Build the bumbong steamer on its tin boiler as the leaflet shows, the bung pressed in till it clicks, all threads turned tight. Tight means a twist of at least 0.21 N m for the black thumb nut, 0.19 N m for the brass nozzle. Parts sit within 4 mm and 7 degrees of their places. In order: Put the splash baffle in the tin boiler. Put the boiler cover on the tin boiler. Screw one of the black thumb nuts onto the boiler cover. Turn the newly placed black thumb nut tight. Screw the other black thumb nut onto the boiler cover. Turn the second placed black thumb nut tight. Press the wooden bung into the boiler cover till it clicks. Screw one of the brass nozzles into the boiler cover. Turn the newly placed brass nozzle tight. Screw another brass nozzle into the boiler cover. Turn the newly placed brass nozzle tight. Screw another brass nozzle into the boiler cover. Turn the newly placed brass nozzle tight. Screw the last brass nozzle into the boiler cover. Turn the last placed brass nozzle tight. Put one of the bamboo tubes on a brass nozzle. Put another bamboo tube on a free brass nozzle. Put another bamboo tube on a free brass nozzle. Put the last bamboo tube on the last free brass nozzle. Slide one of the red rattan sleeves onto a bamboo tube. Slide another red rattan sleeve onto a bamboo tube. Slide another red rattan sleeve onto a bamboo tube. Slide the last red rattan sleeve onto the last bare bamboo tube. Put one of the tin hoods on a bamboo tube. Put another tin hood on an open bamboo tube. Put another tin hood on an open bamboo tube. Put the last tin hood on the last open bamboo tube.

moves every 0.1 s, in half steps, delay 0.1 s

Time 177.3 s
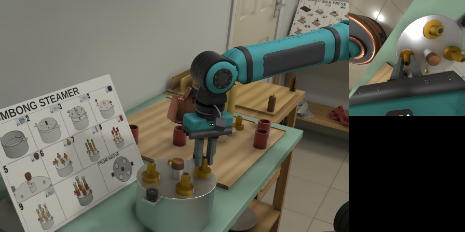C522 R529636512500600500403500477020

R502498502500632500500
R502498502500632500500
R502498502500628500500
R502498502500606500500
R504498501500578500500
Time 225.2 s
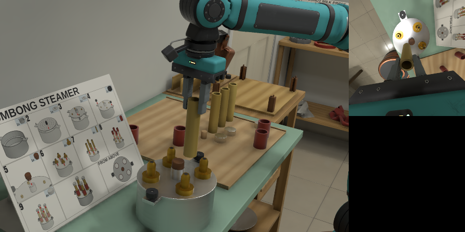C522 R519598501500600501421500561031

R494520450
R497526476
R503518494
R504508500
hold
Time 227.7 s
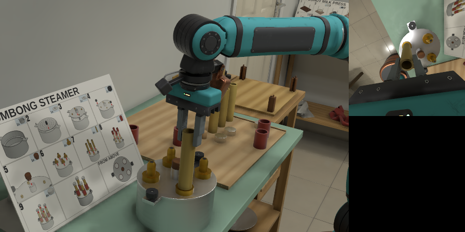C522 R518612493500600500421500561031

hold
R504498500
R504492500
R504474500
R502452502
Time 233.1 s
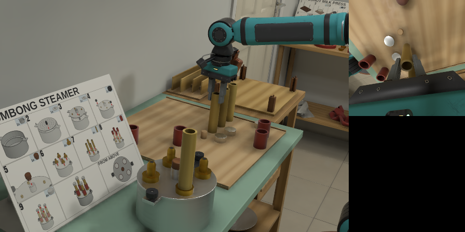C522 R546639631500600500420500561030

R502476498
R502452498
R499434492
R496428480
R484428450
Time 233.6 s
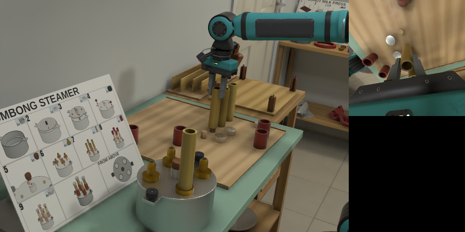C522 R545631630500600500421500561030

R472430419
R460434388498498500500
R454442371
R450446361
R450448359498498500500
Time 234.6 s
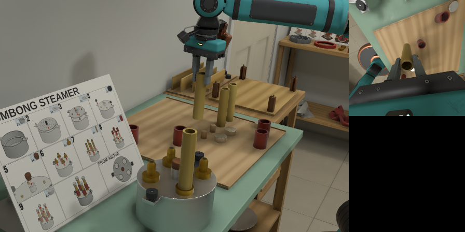C522 R526606579500600501419500559030

R450454357
R450460355498498502500
R450464355498496500500
R447472353
R447478353
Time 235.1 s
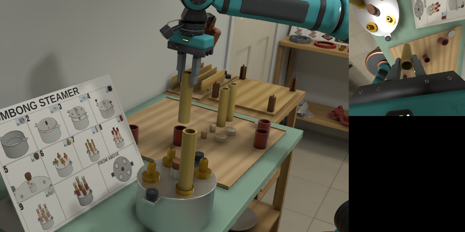C522 R514597547500600501418499557030

R447488353498498500500
R450494357
R453502369498498502500
R457508382
R466518405498498500500
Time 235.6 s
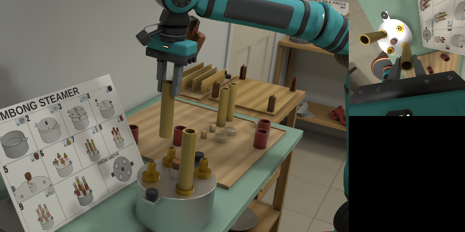C522 R502595516500600501417499556030

R475528427
R486534455
R495530478
R501518496
hold
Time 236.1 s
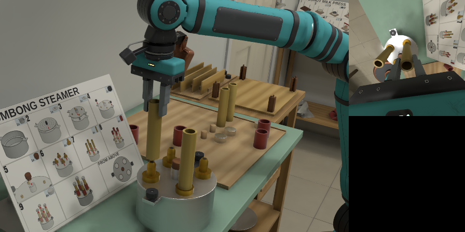C522 R498602504500600500417500555030

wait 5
R504496501
hold
hold
R502502502
R502510500
R502522500
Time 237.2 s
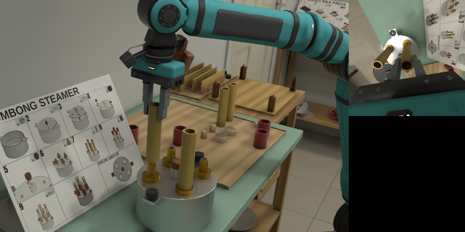C522 R498603504500600500417500555030

R502532500
R502536502
R502534502
R504524501
R504516500
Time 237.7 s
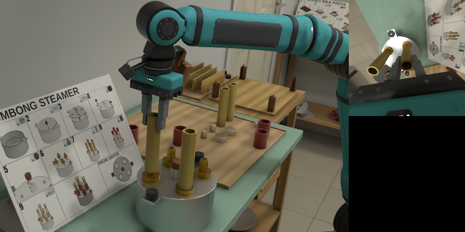C522 R497610504500600500417500555030

R504508500
hold
hold
R502500502500500500516
hold
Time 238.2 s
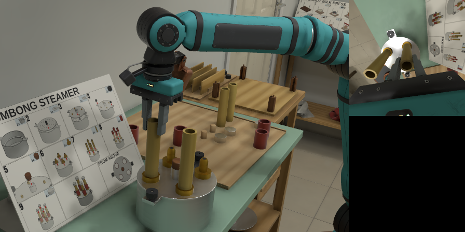C522 R498612504500600500417500555030

hold
hold
R504492501
R502472500
R502452502
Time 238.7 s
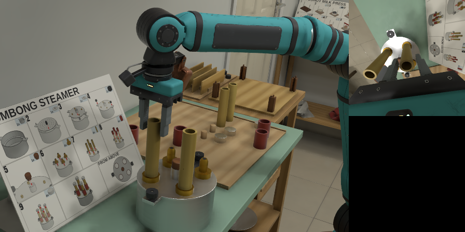C522 R498611504500600500417500555046

R505440507
R511442521
R522454550
R534472582
R549492615
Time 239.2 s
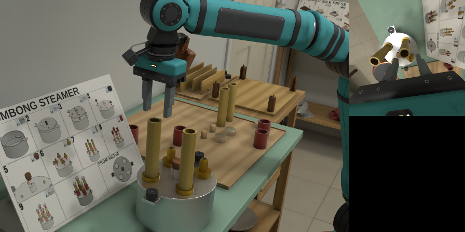C522 R500601511500600500417500555046

R557506634
R560514644
R561518646
R559518646
R561520648
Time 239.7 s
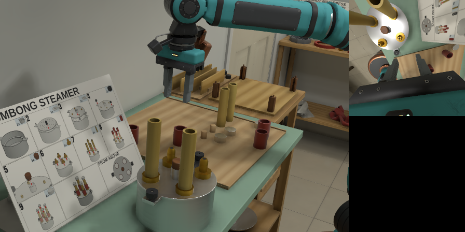C522 R513604542500600499417500555046

R561518648
R561520648
R559518648
R559520648
R559518648
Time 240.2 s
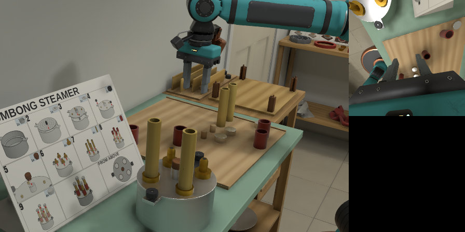C522 R526609574500600499417500555046

R561518650
R561518650
R559520650
R559520648
R559520648
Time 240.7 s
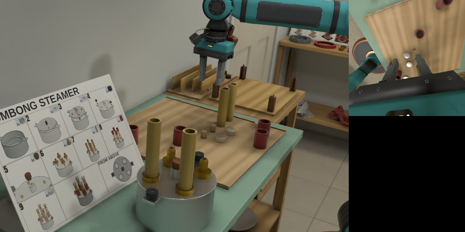C522 R539614607500600499417500555046

R559520648
R558520644
R553524632
R547528617
R535538590
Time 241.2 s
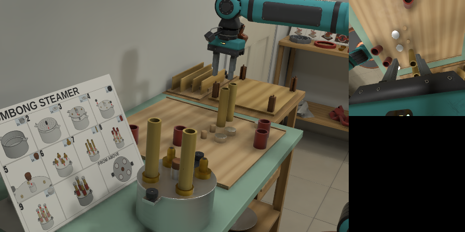C522 R551619637499600499417500555046

R526544565
R514544534
R506538515
R502524502
hold
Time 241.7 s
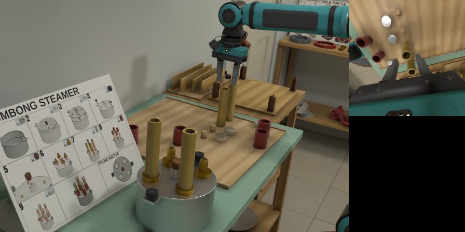C522 R554628645500600500417500555046

hold
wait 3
R500498498
hold
hold
hold
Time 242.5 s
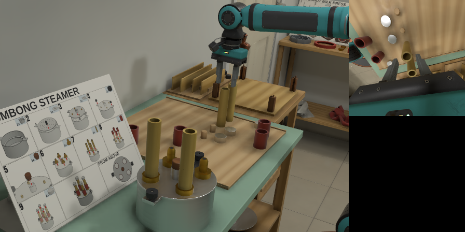C522 R554629645500600500417500555046

R500516498
R500534498
R500548498
R502546498
R502534498
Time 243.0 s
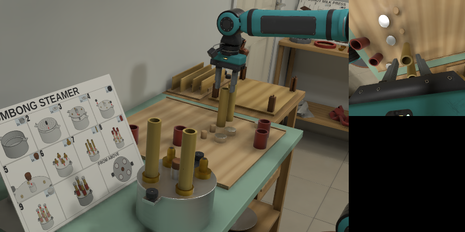C522 R554636645500600500417500555046

R504522498
R502510500
R502504500500500502460
R502500500500500500460
R502498498500500500460
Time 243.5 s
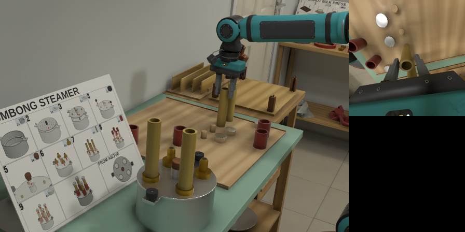C522 R554639645499600500417500555030

R502498498
R502494498
R502476500
R502454498
R501436492
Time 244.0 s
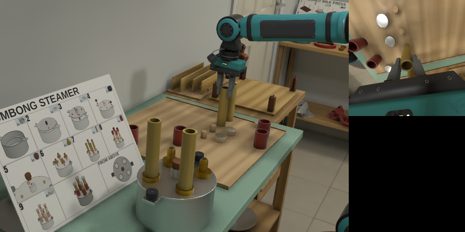C522 R554636645500600500417500555030

R498432480
R492434451
R486440417
R481448381
R477454362
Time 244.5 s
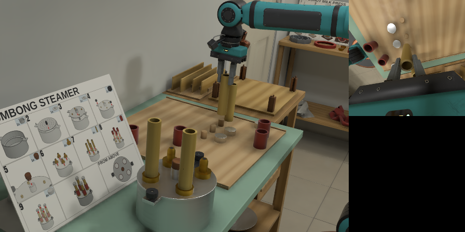C522 R552623632500600501417500555030

R475460352498498500500
R473464348
R475466348
R475464348
R475464348498498502500
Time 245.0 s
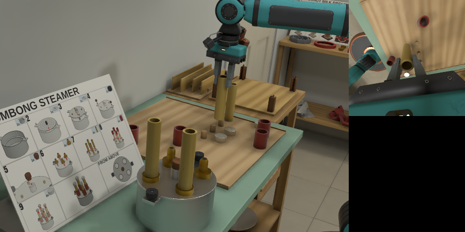C522 R545615600500600501416500555030

R475464348
R475466348
R475464348
R475464348
R475464348498498500500
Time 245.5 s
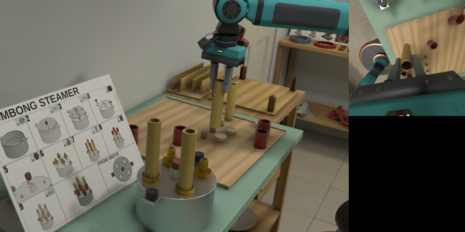C522 R539607566499600501416499554030

R473466350
R473464350
R475464352
R476466354
R479474366
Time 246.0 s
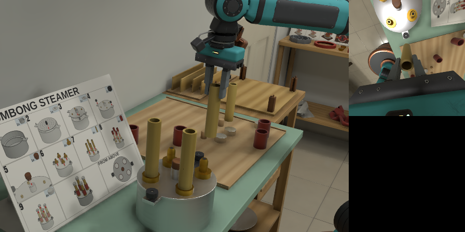C522 R533600534499600501416499554030

R481482381
R484496405498498500500
R489510427
R494522454
R499526478498500500500
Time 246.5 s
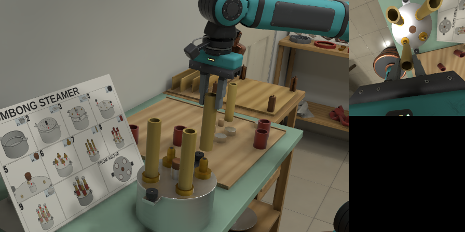C522 R529600513499600501415499553030

R501518494
hold
R502500500
hold
R502498502
hold
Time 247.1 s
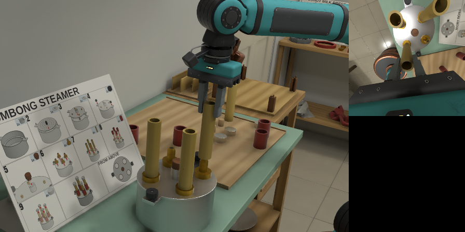C522 R529603512499600500415499553030

hold
R504496501
R504496503
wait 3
R502502500
R500510500
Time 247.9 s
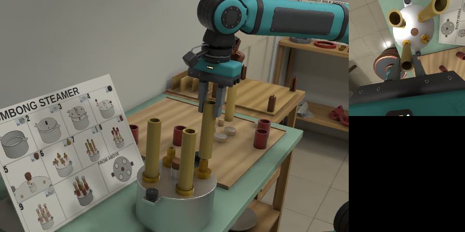C522 R529602513499600500415499553030

R500524500
R502534500
R504536500
R504532500
R502524502
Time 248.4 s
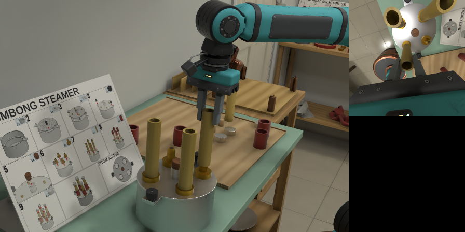C522 R529609512499600500415499553030

R502518502
R502510502
hold
hold
R502500500500500500516
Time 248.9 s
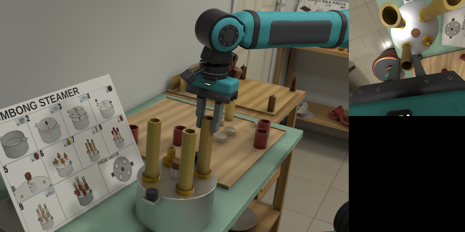C522 R529612512499600500415499553030

hold
hold
hold
R504492501
R504474501
R504454501
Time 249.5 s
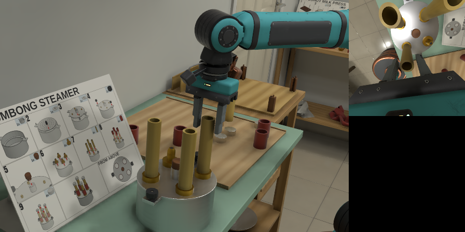C522 R529612512500600500415500553046

R505440507
R506442519
R512456551
R521472584
R529492619
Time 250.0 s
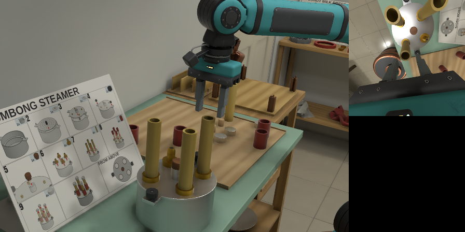C522 R530602517499600500415500553046

R535504639
R537516651
R537518653
R535520653
R535520653
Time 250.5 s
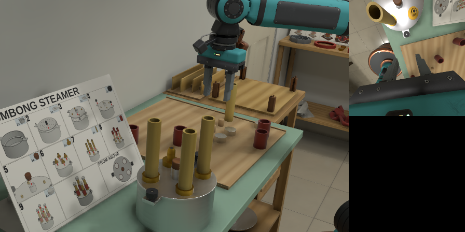C522 R537604548500600499415500553046

R537520655
R537520655
R537520655
R535520655
R535520655
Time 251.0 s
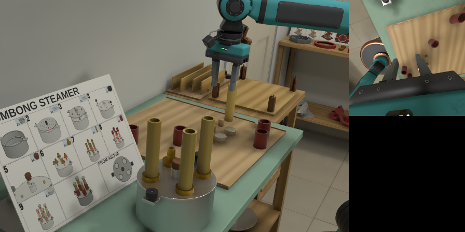C522 R545609582499600499415500553046

R535520655
R537520655
R537520655
R535520655
R535520653
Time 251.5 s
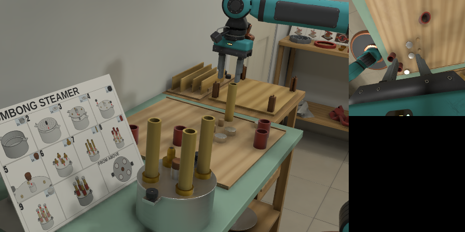C522 R553614616499600499415500553046

R535520653
R535520649
R531524637
R527528622
R522538594
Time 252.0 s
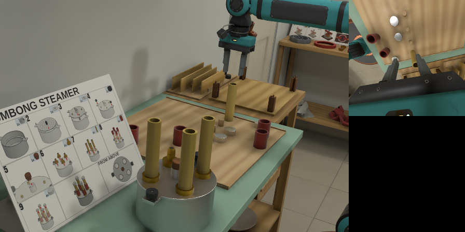C522 R560619648499600499415500553046

R516544566
R510546535
R504538514
R500524502
hold
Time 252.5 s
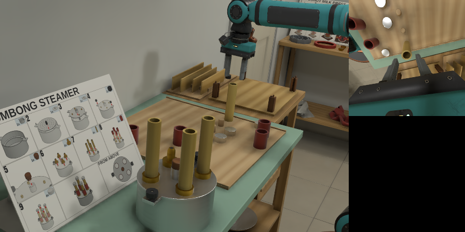C522 R563628659499600499415500553046

hold
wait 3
R502498498
R500498496
hold
hold
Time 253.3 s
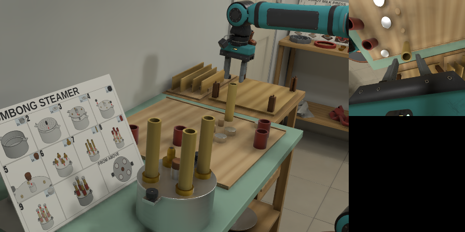C522 R562629659499600500415500553046

R502498498
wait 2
R502516498
R504532498
R504546498
R502546500
R502536500
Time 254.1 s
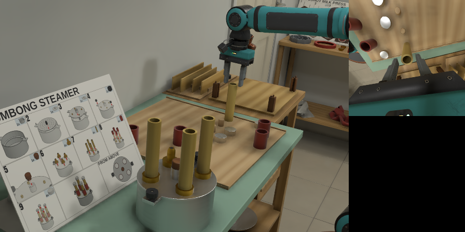C522 R563635659499600500415500553046

R502524500
R502510498
R502504498500500500460
R502500498500500500460
R502498500500500500460
